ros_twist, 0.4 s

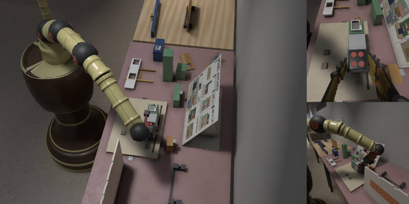R 552 -479 103, 11 58 -81, 98 -18 0, 53. Base. Camera 596 -1389 1511, -1 61 -79, 100 -1 -2

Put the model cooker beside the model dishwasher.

twist: {linear: {x: 0.000, y: 0.002, z: -0.021}, angular: {x: 0.00, y: 0.00, z: 0.00}}
gripper: {position: 0.045}
cmd_vel: {linear: {x: 0.000, y: 0.000}, angular: {z: 0.000}}
